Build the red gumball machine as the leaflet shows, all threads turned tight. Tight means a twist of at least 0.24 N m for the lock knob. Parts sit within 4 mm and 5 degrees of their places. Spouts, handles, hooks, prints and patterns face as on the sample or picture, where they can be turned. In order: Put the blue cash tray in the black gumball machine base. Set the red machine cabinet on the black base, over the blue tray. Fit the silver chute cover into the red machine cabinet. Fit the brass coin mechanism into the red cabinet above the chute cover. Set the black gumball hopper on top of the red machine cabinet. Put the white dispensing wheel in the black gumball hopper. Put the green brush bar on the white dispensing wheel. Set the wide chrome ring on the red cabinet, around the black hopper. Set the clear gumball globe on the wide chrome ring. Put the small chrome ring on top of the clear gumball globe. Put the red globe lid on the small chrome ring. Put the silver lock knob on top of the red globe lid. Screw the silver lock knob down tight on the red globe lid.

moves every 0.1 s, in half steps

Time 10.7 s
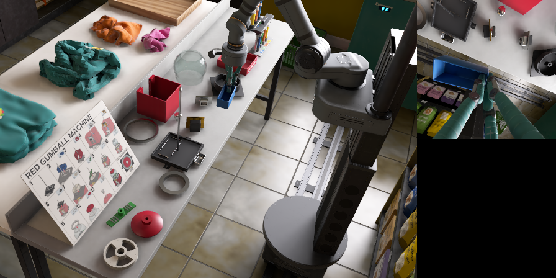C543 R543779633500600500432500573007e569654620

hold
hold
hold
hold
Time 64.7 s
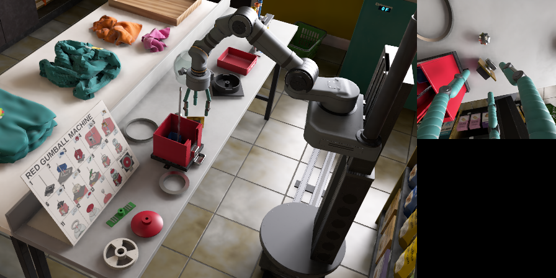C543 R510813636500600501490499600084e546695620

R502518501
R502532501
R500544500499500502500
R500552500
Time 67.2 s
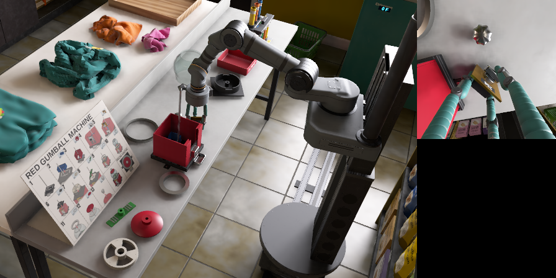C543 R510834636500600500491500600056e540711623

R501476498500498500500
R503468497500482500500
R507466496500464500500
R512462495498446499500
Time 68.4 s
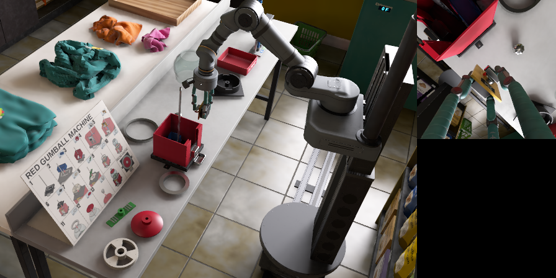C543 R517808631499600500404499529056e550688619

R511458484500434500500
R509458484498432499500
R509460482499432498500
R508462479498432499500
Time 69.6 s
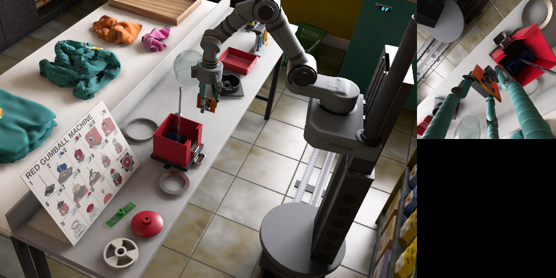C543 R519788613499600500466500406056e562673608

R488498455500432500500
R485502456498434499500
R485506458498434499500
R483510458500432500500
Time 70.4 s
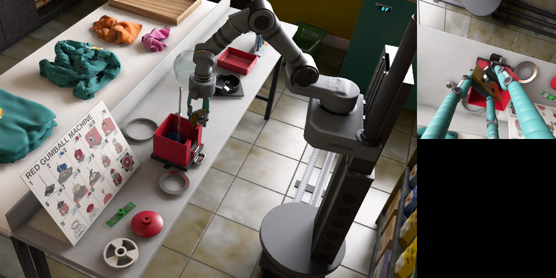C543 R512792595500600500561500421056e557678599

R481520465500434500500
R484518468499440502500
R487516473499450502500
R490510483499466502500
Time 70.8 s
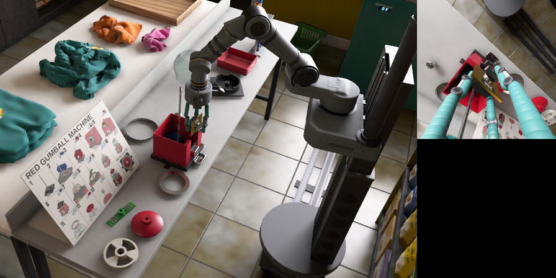C543 R509796588500600500588501452056e553682595

R493506490500480500500
R497502495500490500500
hold
hold
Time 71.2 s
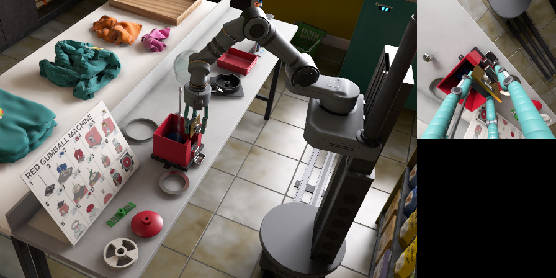C543 R509796587499600500591501458056e552682594

hold
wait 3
R498502501
R493506504
R493508504
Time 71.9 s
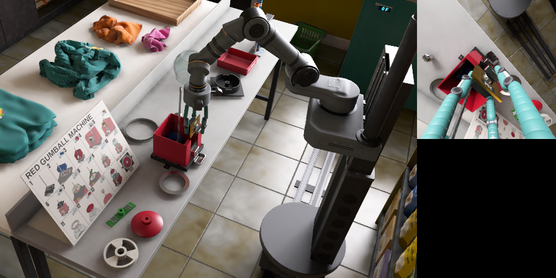C543 R508797588499600500591501458056e552683594

R496508501
R500506500
hold
hold
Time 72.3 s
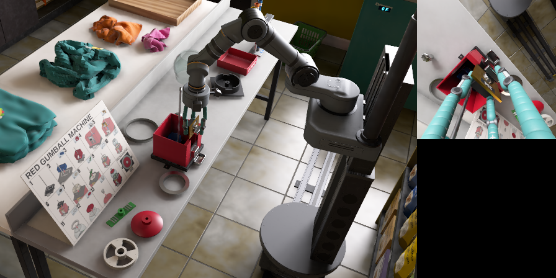C543 R508798588499600500591501458056e551684594

hold
R500502500
R500504500
R500508500
R500508500
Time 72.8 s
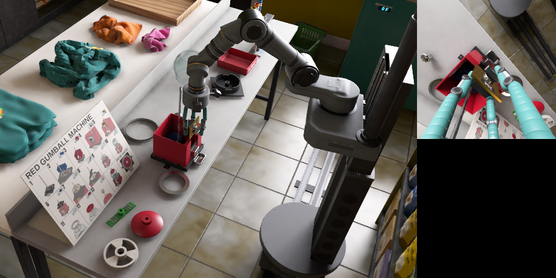C543 R508800588499600500591501458056e551685594

R500506500
hold
hold
hold
R500506500
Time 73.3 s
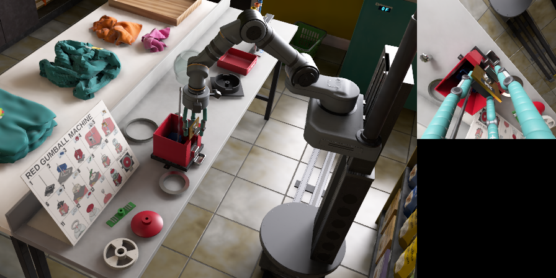C543 R508800588499600500591501458056e550685594

R500516500
R500532500
R500546500
R500552500
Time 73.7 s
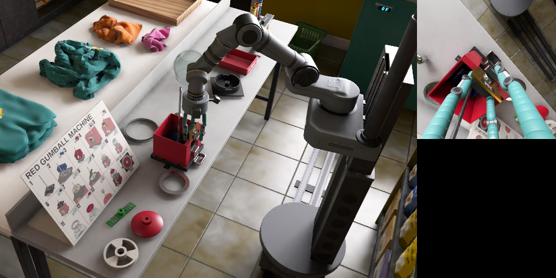C543 R508808588500600500591500458056e547689594

R500548500
R500536500
R500522500
hold
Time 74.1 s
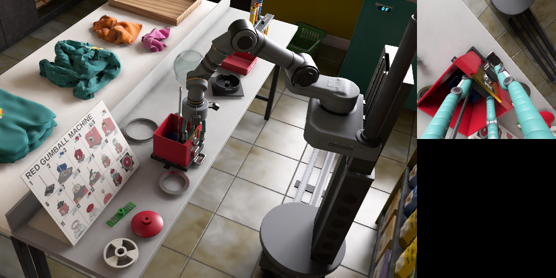C543 R508815588499600500591501458056e544694593

R500502500
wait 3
R500502500
R500506500
R500508500
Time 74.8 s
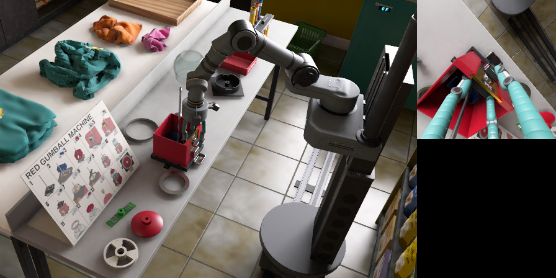C543 R508816588499600500591501458056e543695593

R500506500
hold
hold
R500506500
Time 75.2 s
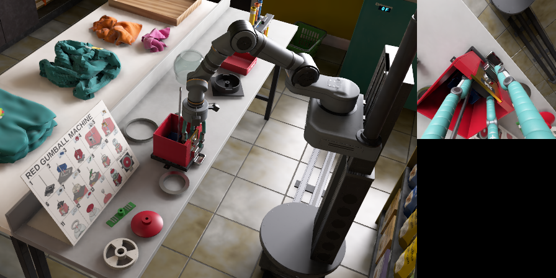C543 R508816588499600500591501458056e543695594

R500510500
R500512500
R500500500
hold
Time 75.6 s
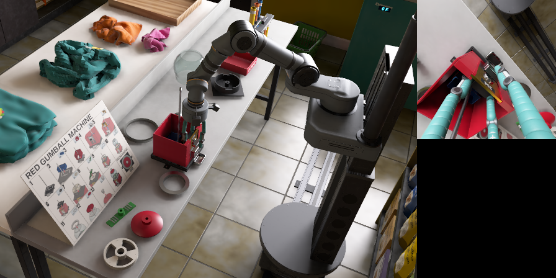C543 R508816588499600500591501458056e543695594

hold
R500500500500500500500
hold
hold
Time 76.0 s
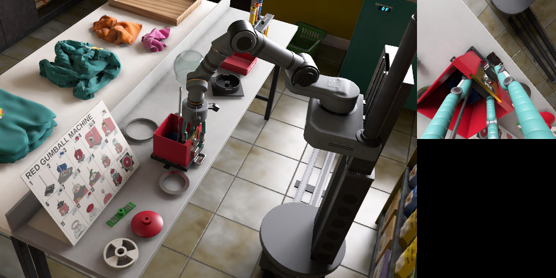C543 R507816588499600500591501458056e543695593

R501502502500500500517
hold
hold
hold
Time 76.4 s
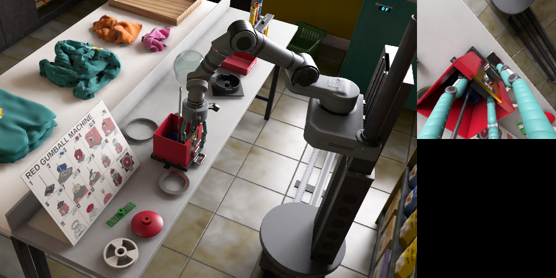C543 R508817588499600500591501458074e543695594

hold
hold
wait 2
R500488500
R500474500
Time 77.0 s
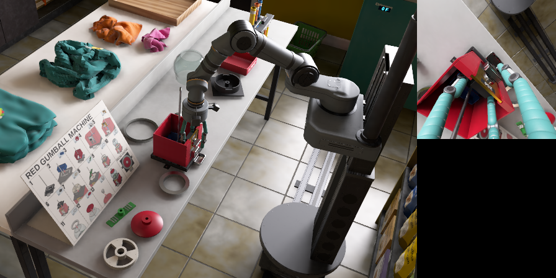C543 R508816588499600500591501458074e544694594

R500448500
R500426500
R500416506501506498500
R505418518501510498460
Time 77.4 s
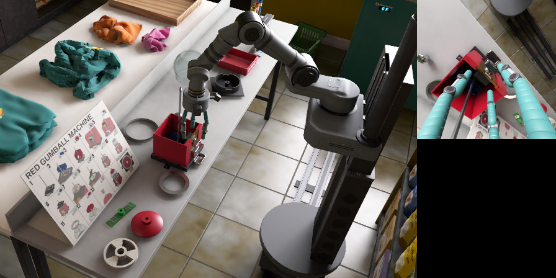C543 R508802589499600500590501457073e550686595

R511434543500516500500
R517454570500520500500
R523476594499524498500
R525492609499526498500
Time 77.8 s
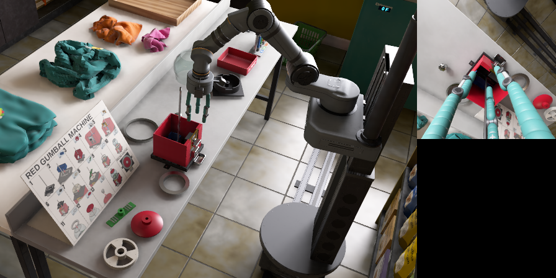C543 R511791602499600500583501444049e557678604

R527506616501528498500
R529512617500528500500
R530520615500528500500
R527524616501526498500
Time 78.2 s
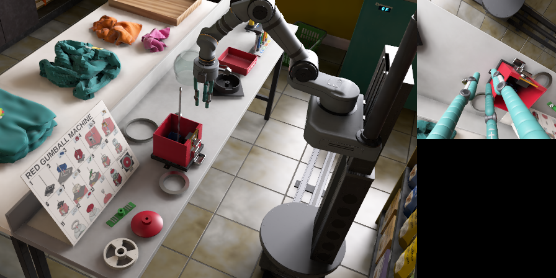C543 R517793627499600499570500429033e560679620

R528526614501526498500
R526528613502528501500
R528530612502528501500
R526532612502528501500
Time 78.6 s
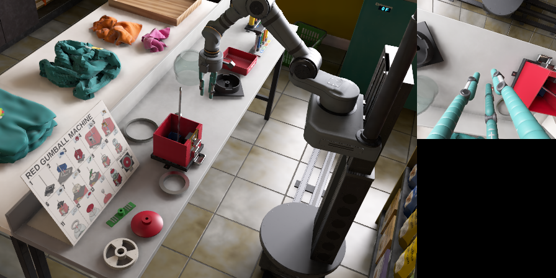C543 R522799652500600499554500416034e561683636

R526534612500528500500
R526536612500526500500
R526536613502526501500
R526538612502528501500
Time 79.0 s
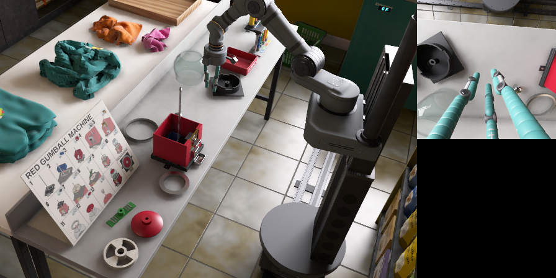C543 R528807676500600499536499407033e563692652

R526538612502528501500
R527538610502526501500
R522534596502524501500
R519530580502520501500
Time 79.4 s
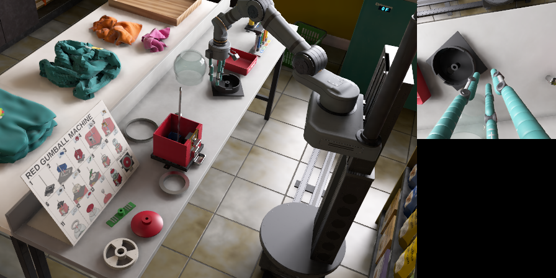C543 R533815699501600499517499401033e567705667

R513520556502514501500
R507512533502508501500
R502504515
hold
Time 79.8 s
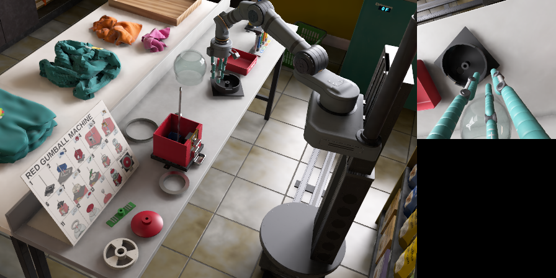C543 R535818707501600499510499400033e569712672

hold
hold
hold
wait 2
R499508502
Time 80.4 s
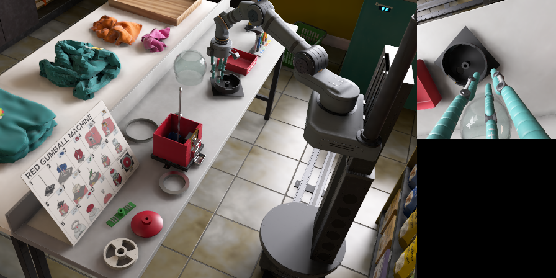C543 R535818707500600500510500400034e569711671

R499520502
R499536502502500501500
R498546501
R500552500
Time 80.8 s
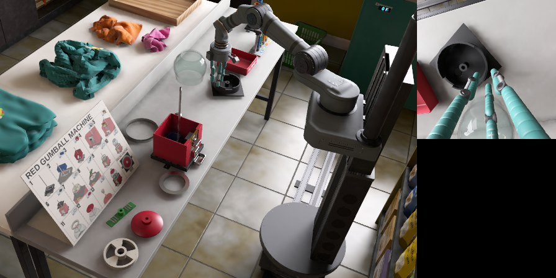C543 R535825707500600500510500401033e568716672

R499550502
R499538502
R499524502
R500510500
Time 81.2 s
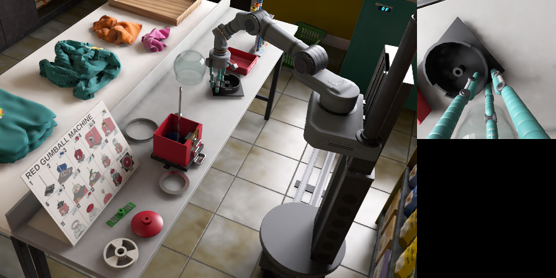C543 R535833708500600500510500401034e567723673

hold
hold
R500500500500498500466
hold
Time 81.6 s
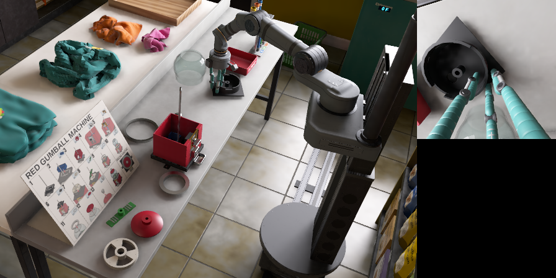C543 R535834707500600501510501401033e567723673

R500500500500500500500
hold
hold
hold
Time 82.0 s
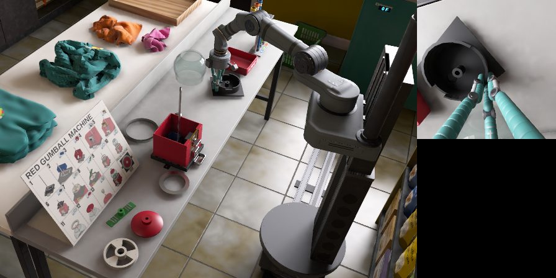C543 R535834707500600501510500401010e567723673

hold
hold
hold
hold
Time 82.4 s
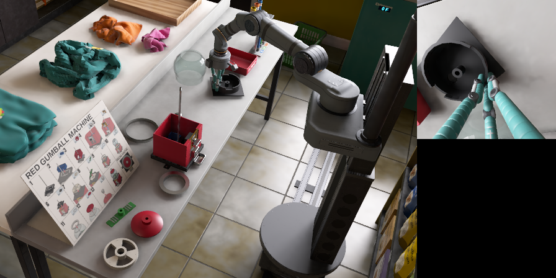C543 R535834708500600501510501401009e567723673

R500488500
R501472498500504500500
R500444492500520500500
R500420479500538500500
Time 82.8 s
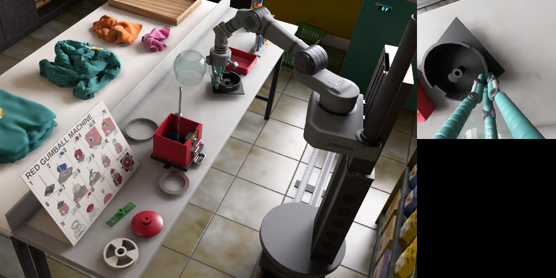C543 R535828707499600500504500400009e568717672

R496402462501554498500
R495396444501564498500
R497394432499570498500
R496396426499570498500
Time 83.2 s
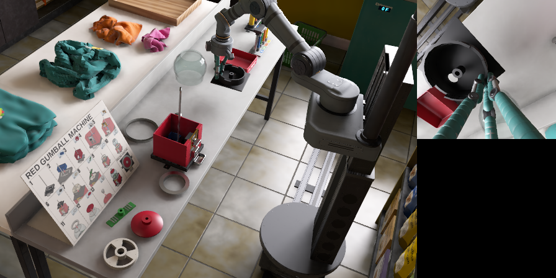C543 R534806697499600501460500408009e569697662

R495400422499570498500
R496402420499570498500
R497404418499570498500
R496406420499568498500
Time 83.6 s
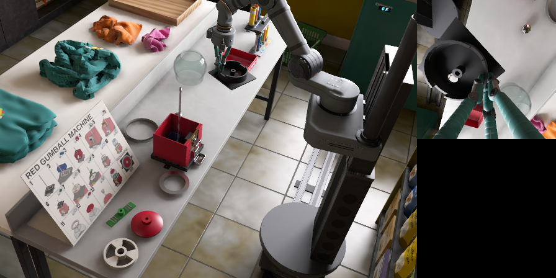C543 R534785680499600501420499440009e572680646

R494418426499562498500
R495432436499552498500
R496452455499538498500
R499470473499522498500
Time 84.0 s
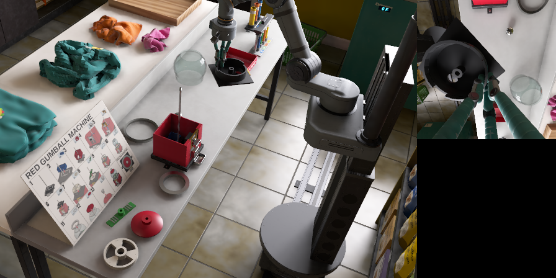C543 R533771667499600501403500475009e576671634

R499486487498510499500
hold
hold
hold
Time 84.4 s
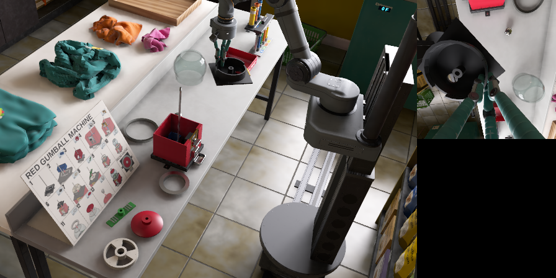C543 R533769665499600500402499479009e576671632

B501503500
B502513500
B504528500
R498498493501500498500 B507542500
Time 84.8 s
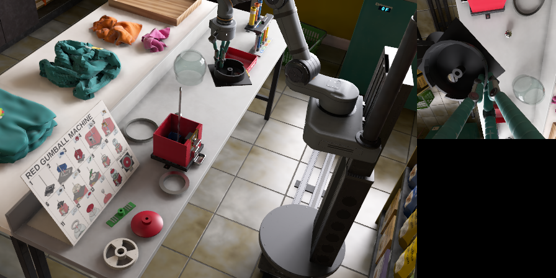C543 R531769661499600500402499479009e574671627

B509552500
B510558500
B510560500
B510558500
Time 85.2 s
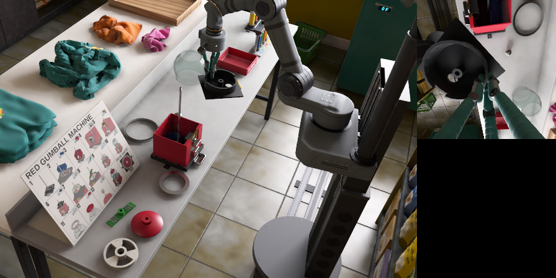C543 R520769638500600500402500479009e564671605

B509552501
B507542501
B505530500
B502515500
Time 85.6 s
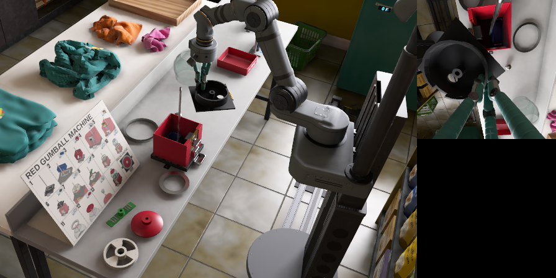C543 R512769620500600501402500479009e556671587

hold
hold
hold
hold
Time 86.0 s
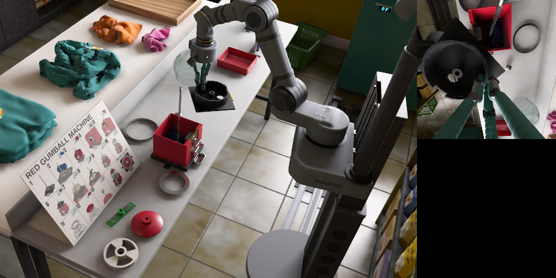C543 R512769620500600500402500479009e556671587

hold
hold
hold
R500496500
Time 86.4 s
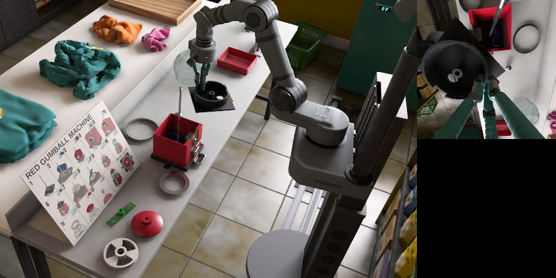C543 R512769620500600500402500479009e556671587

R503486497498506499500
R507472496498514499500
R515448490498528499500
R519428478498540499500
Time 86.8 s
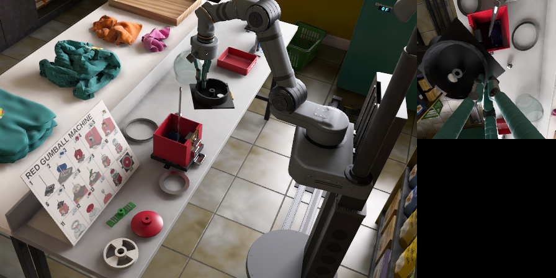C543 R513765619500600500401500486009e558669585

R515412463501548498500
R506410452501552498500
R490430441499548498500
R480458440499542498500
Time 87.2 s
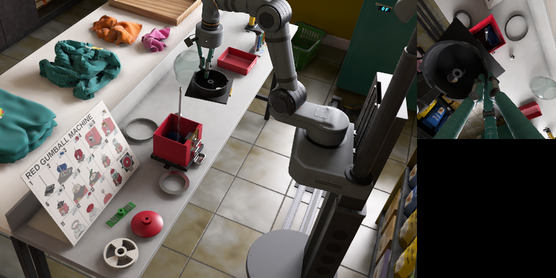C543 R515745609499600500403499525009e564664576

R476482454499530498500
R482494470498518499500
R492498485498508499500
hold
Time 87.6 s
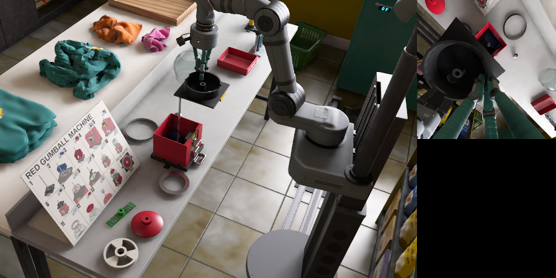C543 R511743602500600500409500540009e562664571

hold
R500500500
hold
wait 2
R493500502
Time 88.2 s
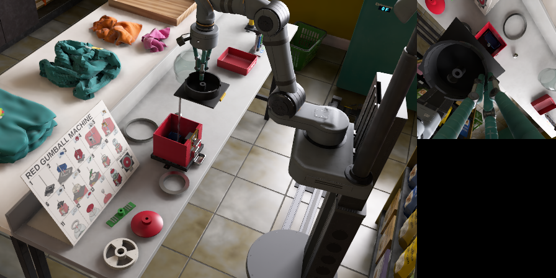C543 R511743602500600500408500540009e562664571

R484500506
R471502515499502502500
R458506521
R446508528
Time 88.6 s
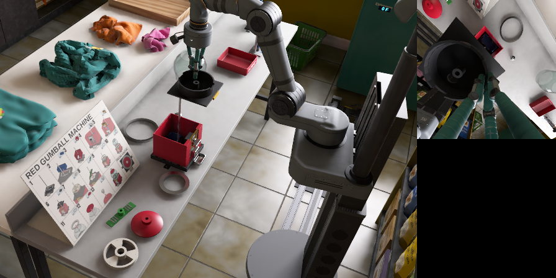C543 R504744605500600500409500541009e557667575

R436508534499500502500
R439508530
R451506525
R470506516499502502500
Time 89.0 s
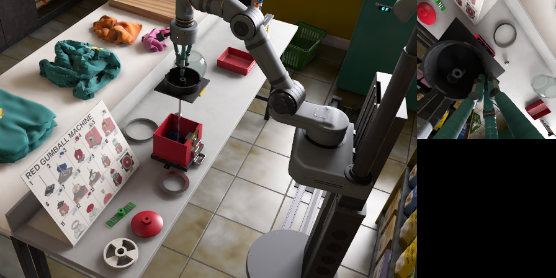C543 R492746611500600499409500541009e545676582

R486508506
R496506501499500502500
hold
hold
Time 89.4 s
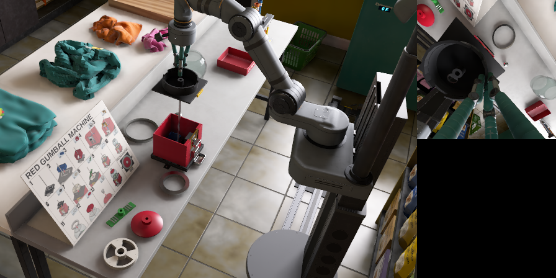C543 R491747612499600499409499542009e544678583

hold
hold
R502500501
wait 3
R500502500
R500506500
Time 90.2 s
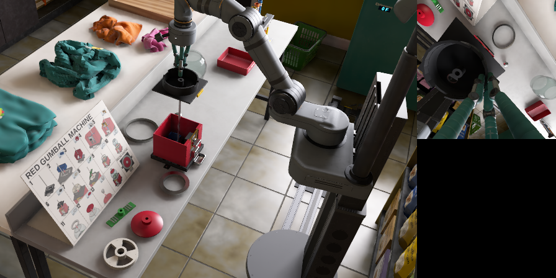C543 R491748612499600499409499542009e544678583

R502508501
R502508499
R501508498
R501510498
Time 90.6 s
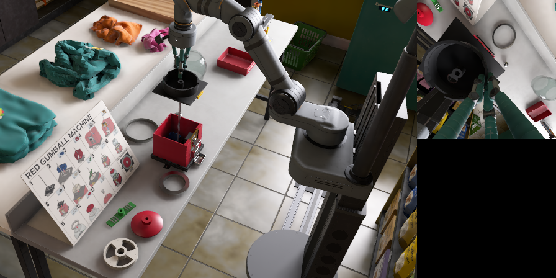C543 R491750612499600499409499542009e544677583

R500510500
R499508502
R500508500
R501508498
